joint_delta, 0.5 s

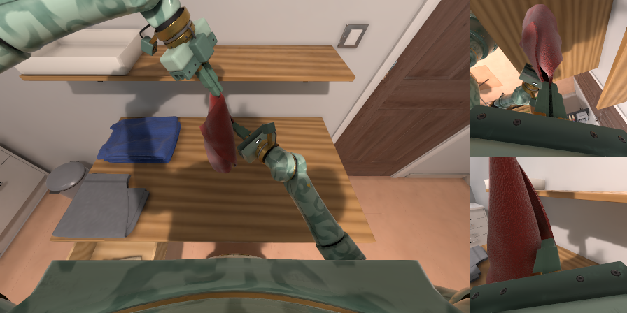R joints 9 8 -27 110 -158 32 -40, 499 -2 1085, 77 64 -8, 64 -74 23, 0. L joints 102 32 -84 96 133 -89 -30, 473 46 1239, 5 -44 -90, 85 -45 27, 3. Torso joints 447. Base. Head 0 54. Camera 107 0 1474, 58 0 -81, 0 -100 0

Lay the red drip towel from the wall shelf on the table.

R508510503496514498500518 L500500500500500500499498 B500500500
